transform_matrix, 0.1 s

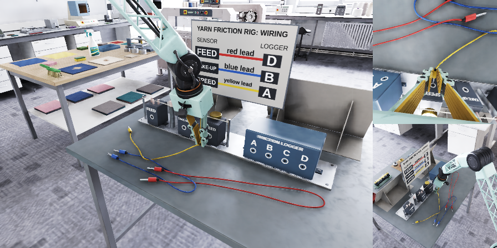R 825 -276 75, 30 0 -95, 0 100 0, 14. Camera 149 -687 582, 71 51 -48, 57 -82 -2
matrix: -0.955 0.003 0.298 0.825 0.001 1.000 -0.004 -0.276 -0.298 -0.004 -0.955 0.075; gripper: 0.014

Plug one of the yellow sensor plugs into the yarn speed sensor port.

matrix: -0.953 0.003 0.304 0.830 0.003 1.000 0.001 -0.276 -0.304 0.002 -0.953 0.075; gripper: 0.000
